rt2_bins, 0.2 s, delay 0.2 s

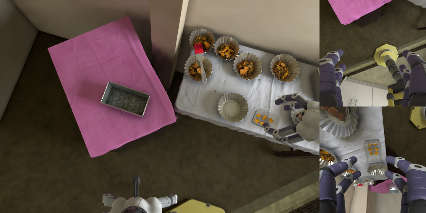R 673 -430 876, 32 31 -90, -71 70 -1, 99, tips 29 -67 234, 29 58 234, -29 58 234, -29 -58 234. L 484 218 1060, 0 0 -100, -25 -97 0, 202, tips 29 117 235, 29 -117 235, -29 -117 235, -29 117 235. Camera 625 120 2039, 18 -5 -98, -24 -97 1

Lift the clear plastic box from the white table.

0 127 128 126 129 126 132 127 128 128 128 128 128 128 128 128 128 128 128 128 128 128 128 128 128 128 0 128 128 128 128 128 128 128 128 128 128 128 128
